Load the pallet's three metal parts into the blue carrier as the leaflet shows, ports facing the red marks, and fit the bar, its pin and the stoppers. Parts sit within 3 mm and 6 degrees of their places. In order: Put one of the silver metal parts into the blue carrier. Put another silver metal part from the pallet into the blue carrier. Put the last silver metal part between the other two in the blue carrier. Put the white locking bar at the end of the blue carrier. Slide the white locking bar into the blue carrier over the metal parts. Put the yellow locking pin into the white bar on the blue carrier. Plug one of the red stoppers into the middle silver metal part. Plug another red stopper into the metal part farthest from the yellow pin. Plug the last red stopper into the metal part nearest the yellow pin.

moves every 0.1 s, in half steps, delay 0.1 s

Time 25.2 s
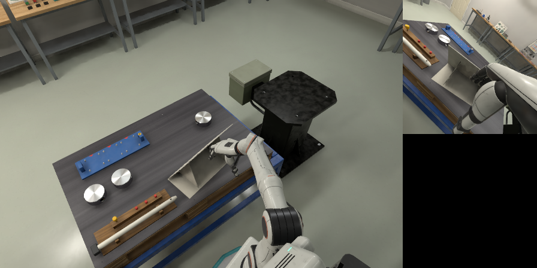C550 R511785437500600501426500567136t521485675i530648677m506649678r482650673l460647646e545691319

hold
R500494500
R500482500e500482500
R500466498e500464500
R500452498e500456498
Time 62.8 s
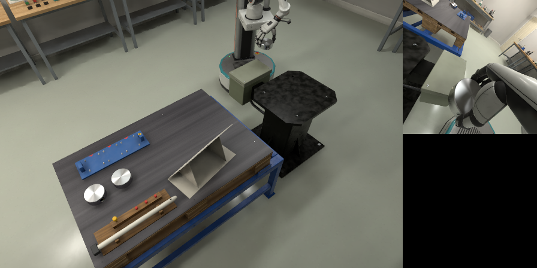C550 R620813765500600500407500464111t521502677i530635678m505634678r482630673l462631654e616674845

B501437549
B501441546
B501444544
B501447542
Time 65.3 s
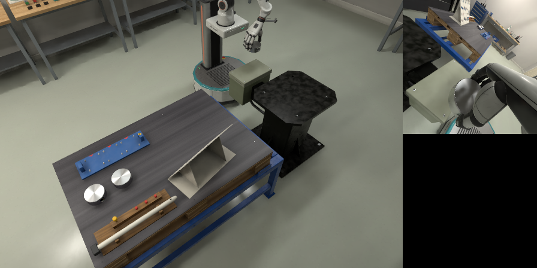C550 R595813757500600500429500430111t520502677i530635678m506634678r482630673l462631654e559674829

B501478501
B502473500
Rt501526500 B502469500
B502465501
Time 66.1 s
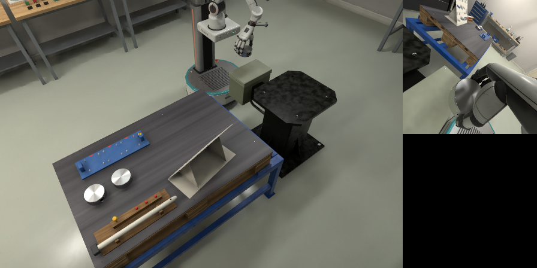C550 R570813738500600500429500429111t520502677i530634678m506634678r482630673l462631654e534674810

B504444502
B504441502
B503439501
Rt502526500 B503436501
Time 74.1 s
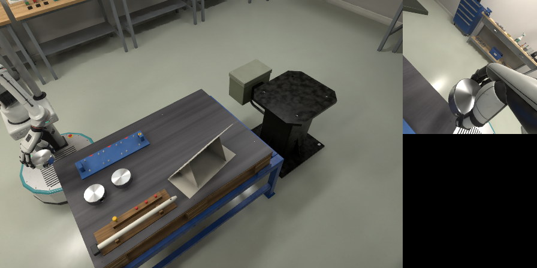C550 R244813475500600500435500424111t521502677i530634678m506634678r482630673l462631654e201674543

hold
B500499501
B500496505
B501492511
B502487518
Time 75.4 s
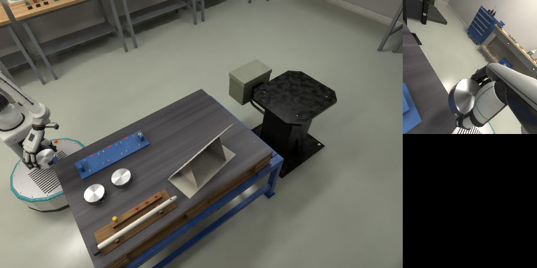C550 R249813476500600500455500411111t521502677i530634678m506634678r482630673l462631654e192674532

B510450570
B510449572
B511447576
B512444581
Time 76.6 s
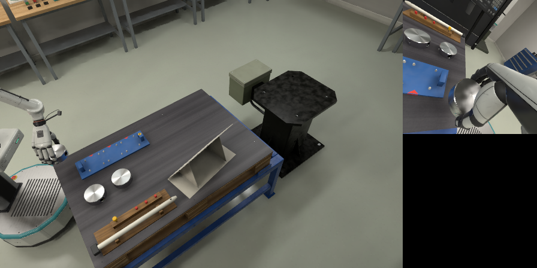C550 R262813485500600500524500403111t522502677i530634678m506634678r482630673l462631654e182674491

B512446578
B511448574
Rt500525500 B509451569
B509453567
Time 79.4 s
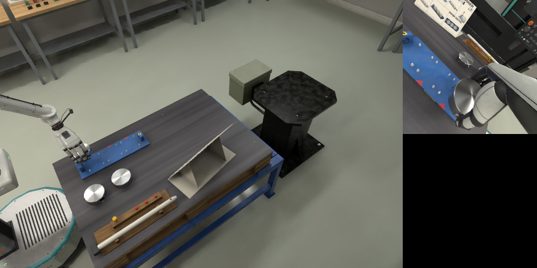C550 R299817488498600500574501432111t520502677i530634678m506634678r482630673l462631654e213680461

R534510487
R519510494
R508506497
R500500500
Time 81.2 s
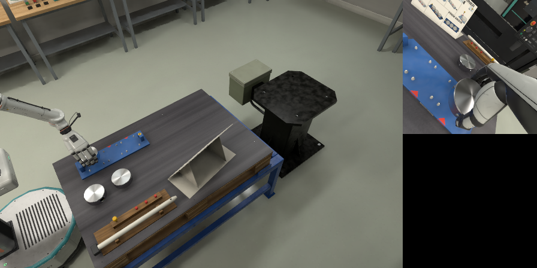C550 R307822485500600500573500432111t521502677i530634678m506634678r482630673l462631654e220683463

R503508508498500502500t502526500
R505518509
R505524507
R502530502498500500500
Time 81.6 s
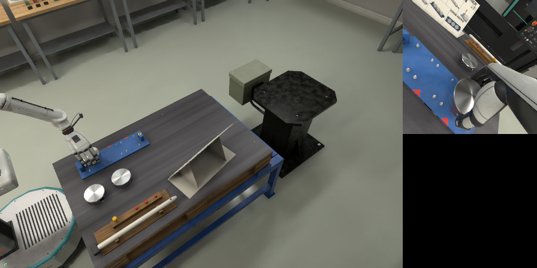C550 R308826487499600499573500432111t522502677i530634678m506634678r482630673l462631654e223686465

R500528502
R500522500
R498516500
R498510500
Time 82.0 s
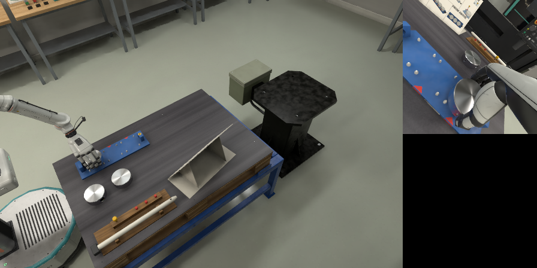C550 R309834488499600498573499432111t522502677i530634678m506634678r482630673l462631654e227690469

R498508498
R500506498
R500506500
hold
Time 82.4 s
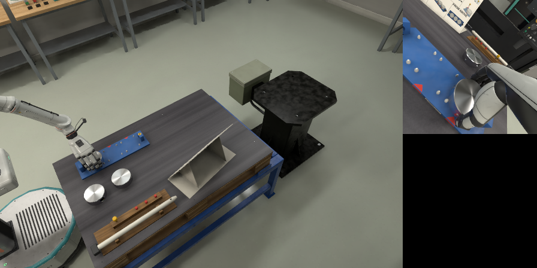C550 R309836488499600498573499432111t521501677i529634678m505634678r482630673l462631654e228692470

hold
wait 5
R498504498t501513501i500492501m501496500l500501500
Rt501500500i500499500m500499500l500501500
R498502500t500499500i500501500m500501500r500501500
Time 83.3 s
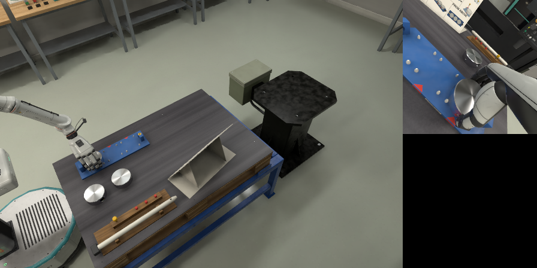C550 R309837488499600498573499432112t521501677i529634678m505634678r482630673l461631653e229692470

Rt500499500i500502500m500502500r500502500l500501500
Rt500499500i500502500m500502500r500503500l500503499
Rt500498500i500503500m500503500r500504500l500504498
Rt501493500i500505500m500506500r500511500l500509496
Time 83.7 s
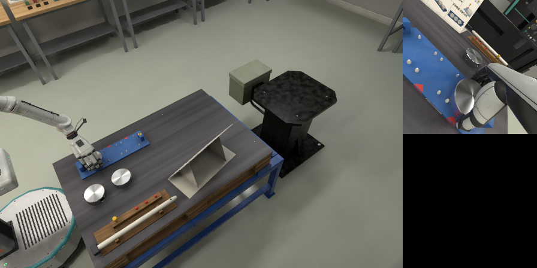C550 R309837488499600498573499432118t520498677i529637678m505637678r482633673l462633653e229692470

Rt501493500r500510500l499509496
hold
R498496498l499504498
R498488498
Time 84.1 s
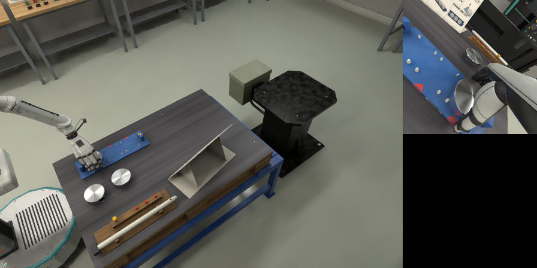C550 R309837488499600498573499432129t521491677i529642678m505642678r482642673l461642649e229692470

R498478498
R500464498
R501452494502502500500
R503446486502506500500
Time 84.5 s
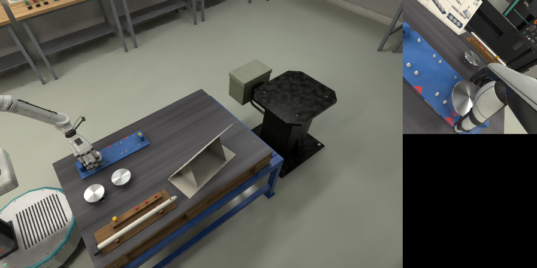C550 R309831487499600498573499432129t521491677i529642678m505642678r482642673l461640649e227690469

R507450477500512502500
R510458467500520502500
R513470457500524500500
R516482447500528500500
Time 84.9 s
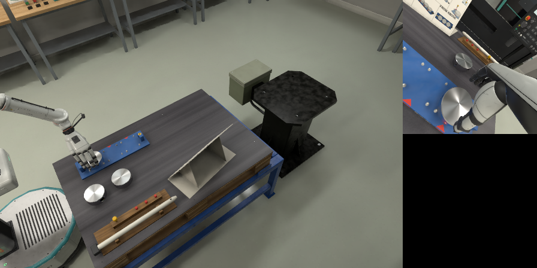C550 R310821482499600499565500424129t521491677i529642678m505642678r482643673l461640649e223686464

R519492440500534500500
R519498436500536500500
R519498434500536500500
R519500436498534500500
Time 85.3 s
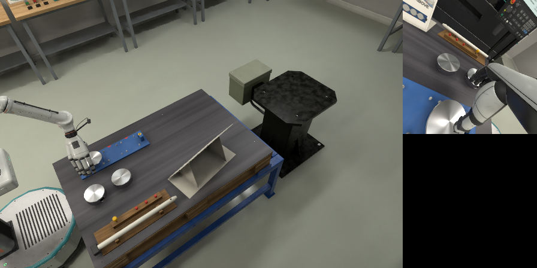C550 R315820469498600500543501410129t521491677i529642678m505642678r482643673l461640649e227687461

R519500438498534498500
R519498436498536498500
R519498436500536500500
R519498436500534500500
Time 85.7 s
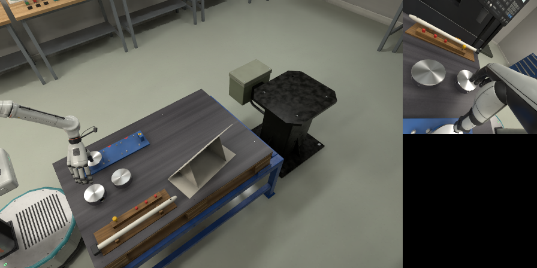C550 R319820455499600500518501402129t521491677i529642678m505642678r482643673l461640649e233690457

R519500436498534500500
R519498436498536498500
R519498438498536498500
R517500439500532500500
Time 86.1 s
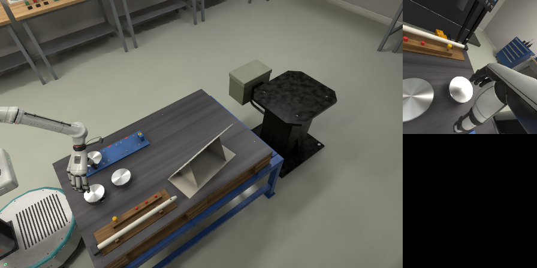C550 R324820441500600501490501400129t521491677i529642678m505642678r482643673l461640649e240695453

R516504443500530500500
R513506453498526498500
R510508461498522498500
R507510473500514500500
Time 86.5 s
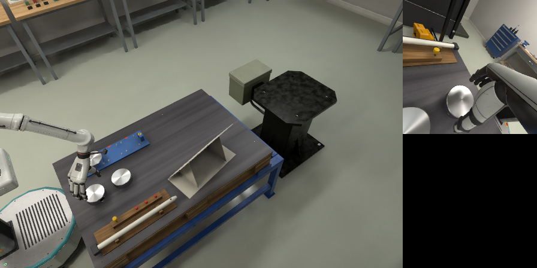C550 R328821429500600501469501405129t521491677i529642678m505642678r482643673l461640649e247700448

R504510482500508500500
R501504492
R498500498498502498500
hold
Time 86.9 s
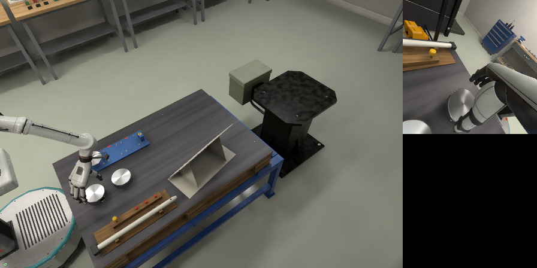C550 R329823426500600501463501407129t521491677i529642678m505642678r482643673l461640649e250703446

R498498500500500500500
hold
hold
hold
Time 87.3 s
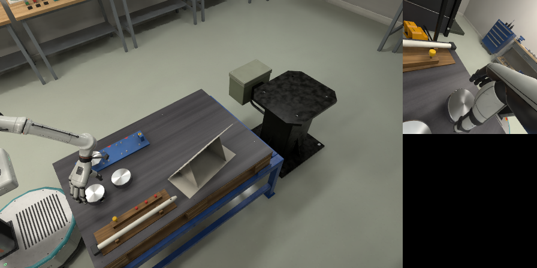C550 R329823426500600501463501407129t521491677i529642678m505642678r482643673l461640649e250703446

R493510505
R487524511
R485538512498500500500
R489544511
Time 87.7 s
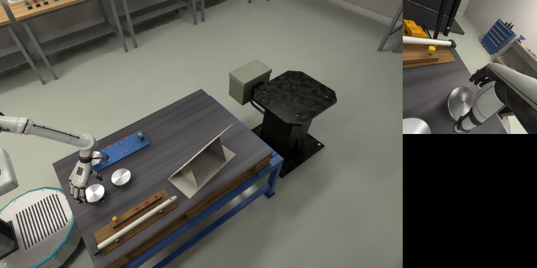C550 R327828428500600500463500407129t521491677i529642678m505642678r482643673l461640649e251705447

R493546507
R496544504
R496536500
R498528500
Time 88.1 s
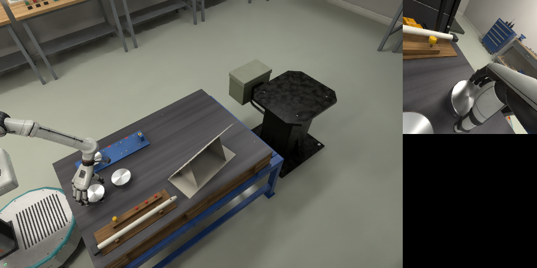C550 R326838429500600500463500407129t521491677i529642678m505642678r482643673l461640649e254709448

R498514500
hold
hold
Rt500503500i500497500m500497500r500498500l500497502
Rt500509500i500492500m500492500r500492500l500492503
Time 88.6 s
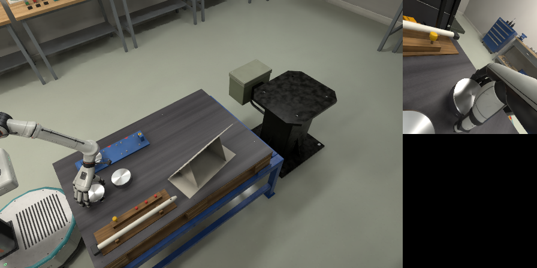C550 R326840429500600500463500407129t521491677i529642678m505642678r482643673l461640649e255710448

Rt500512500i500489500m500488500r500489500l500491504
Rt500502500i501500500m500499500r500494500l500498501
Rt500507501i500497501m500501500r500498500
Rt500518502i500491502m501498500
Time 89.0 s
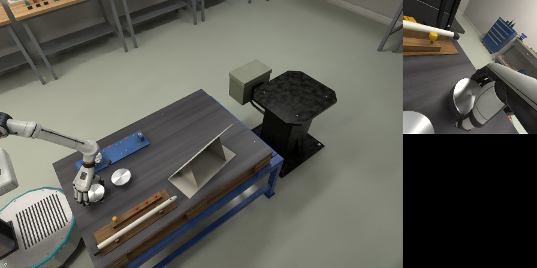C550 R326840429500600500463500407114t522499676i530635678m505634678r482633673l461633653e255710448

Rt501530501i500483501m501491500r500497500l500499500
hold
Rt501526500i499483501m500492500
hold
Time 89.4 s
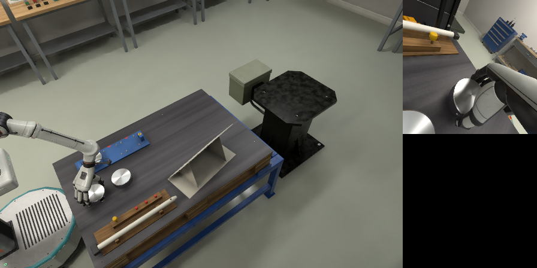C550 R326840429500600500463500407111t521502677i530635678m506634678r482631673l462628654e254710448

hold
R498486500
R498472500
R500450500
R502434500
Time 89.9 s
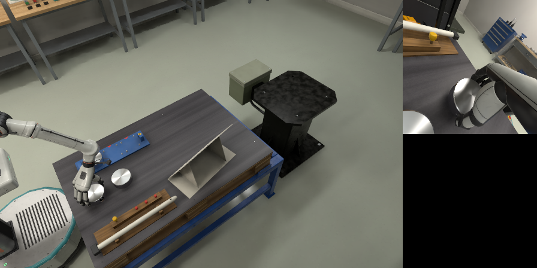C550 R326839429500600500463500407111t522502677i530635678m505634678r482630673l462627655e254709448

R501420506500498500500
R504420517500494500500
R511428533500488500500
R517442548500482500500
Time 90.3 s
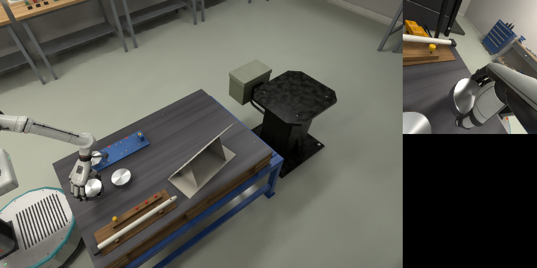C550 R327823431500600500466501406111t522502677i530635678m505634678r482630673l462627655e247701449

R523460567498476500500
R528474579498470500500
R530486592500466500500
R532490594502464500500
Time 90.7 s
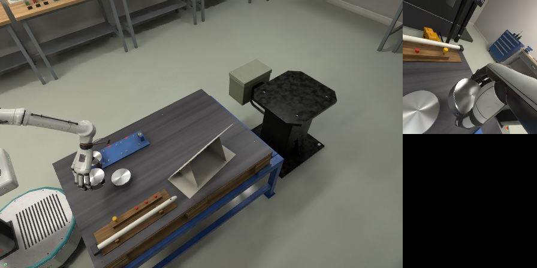C550 R332817444500600499482499402111t522502677i530635678m505634678r482630673l462627655e246701454

R532492594502464500500
R534492596500464498500
R534490596500464498500
R534492594502464498500
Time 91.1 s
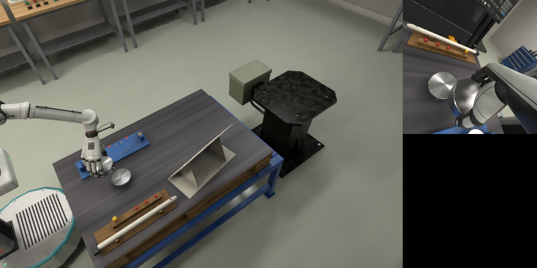C550 R339816465499600499509499400111t522502677i530635678m505634678r482630673l462627655e246705463

R534492594502464498500
R534492596502464498500
R534490596502464498500
R536490596502464498500
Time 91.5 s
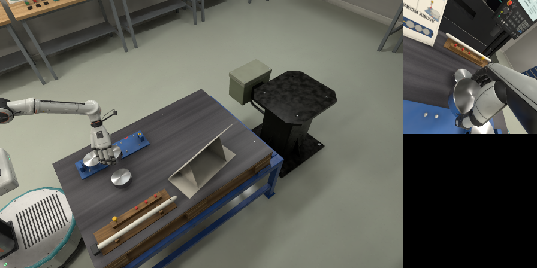C550 R346817486499600499536499407111t522502677i530635678m505634678r482630673l462627655e247710471

R536490596504464498500
R535492590504466496500
R531496582502468496500
R527500571502472498500
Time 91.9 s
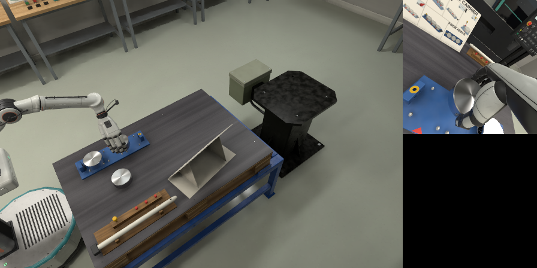C550 R354817509499600499561500421111t522502677i530635678m505634678r482630673l462627655e248721480

R522504557502478498500
R516506540502484496500
R510508523504490496500
R505508509
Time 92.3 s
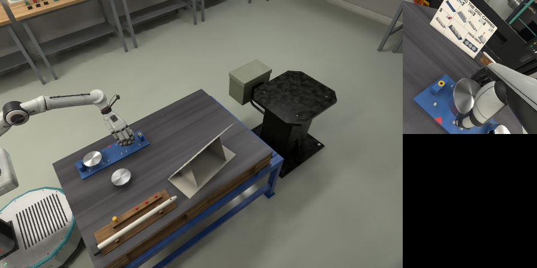C550 R358820520499600498572499431111t522502677i530635678m505634678r482630673l462627655e249727484

R502500500502500498500
hold
hold
hold
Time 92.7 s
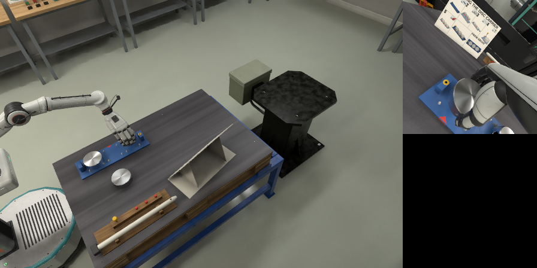C550 R359822522500600500573500432111t522502677i530635678m505634678r482630673l462627655e249728484

hold
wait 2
R502500500
R504508502498500500500
R504520502
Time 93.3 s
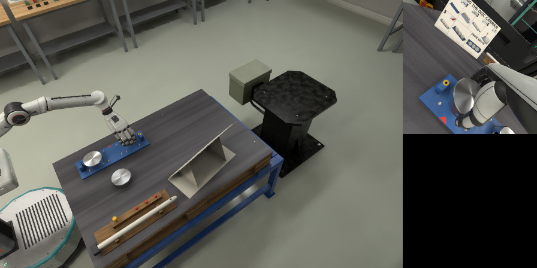C550 R359822522500600500573500432111t522502677i530635678m505634678r482630673l462627655e249729484

R504524504
R502526502
R500524500
R500518498
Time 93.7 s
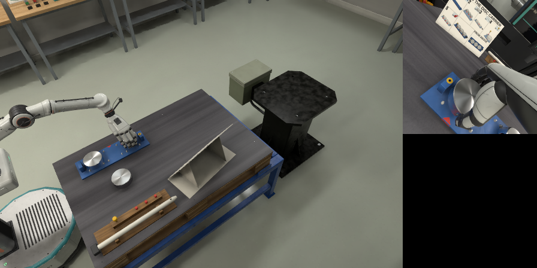C550 R360830523499600499573499432111t522502677i530635678m505634678r482630673l462627655e251736485

R498514498
R498510498
R498508500
R500506498498498500500
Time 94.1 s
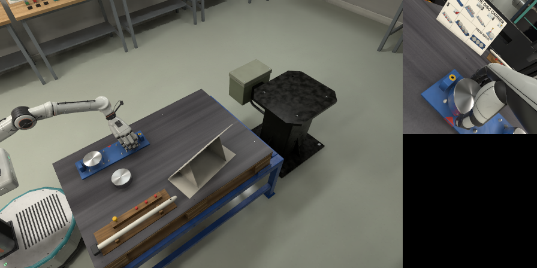C550 R360835523500600499573499432111t521502677i530635678m505634678r482630673l462627655e252738486

R500502498
R498500498
hold
hold
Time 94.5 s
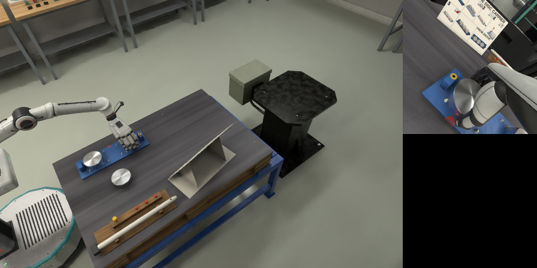C550 R360836523499600498574499432111t522502677i530635678m505634678r482630673l462627655e252740486

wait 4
R498504498t500513501i500492501m500496500l499503499
R498502498t499500500i500499500m500499500l500501500
Rt500499500i500501500m500501500r500501500
Rt500499500i500502500m500502500r500502500l500502499
Rt500499500i500502500m500503500r500503500l500502499
Rt500498500i500503500m500503500r500504500l500503499
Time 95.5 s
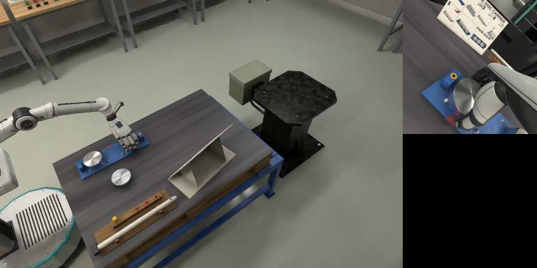C550 R360837523500600498574499432116t521499677i530637678m505636678r482631673l462627655e252740486

Rt500493500i500505500m500506500r500511500l499510496
Rt500493500l499512495
Rl499510496
R500496498m501501500l499505498
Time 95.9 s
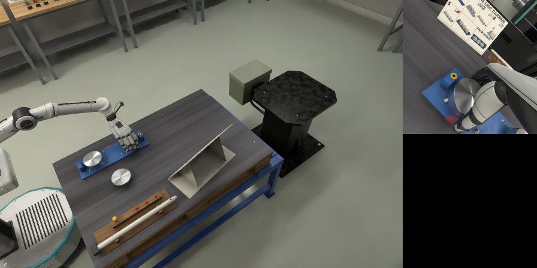C550 R360837523500600498574499432129t521492677i530642678m505641678r482642673l461639650e252740486

R498486498
R498476498
R498462498
R499452492500502500500l500501500
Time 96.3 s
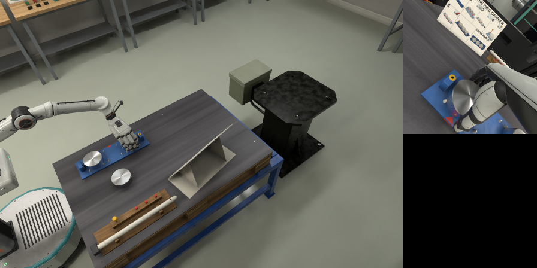C550 R360833523500600498574499432129t521491677i530642678m506642678r482643673l460642649e252738486

R498446478502504500500
R498450462502506500500
R500458442500508500500
R500468428500510500500
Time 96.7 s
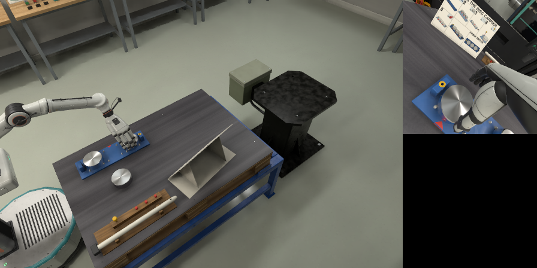C550 R360822515500600499571499429129t521491677i530642678m506642678r482643673l461641649e250726481

R499482411500512502500
R501492400500514502500
R501498396500514500500
R501498396500514500500
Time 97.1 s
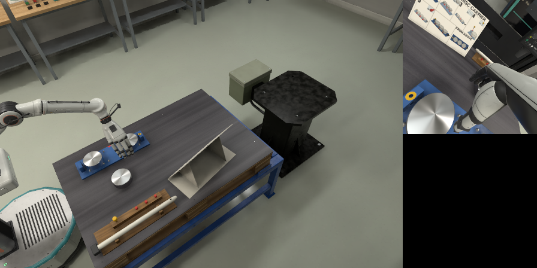C550 R361820497500600500565500424129t521491677i530642678m506642678r482643673l461641649e250719475

R499496395500514500500
R499498393498514500500
R501500398498514500500
R500502405498514500500
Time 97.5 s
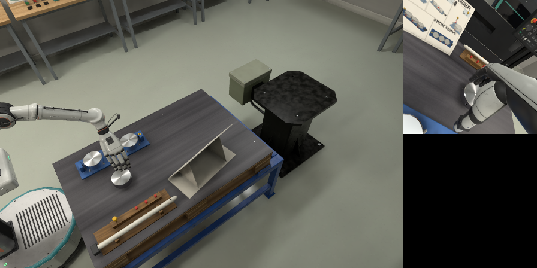C550 R362820474500600500556500417129t521491677i530642678m506642678r482643673l461641649e251712465

R500504422500512500500
R499506438500510500500
R497510455498506500500
R499510472498504500500
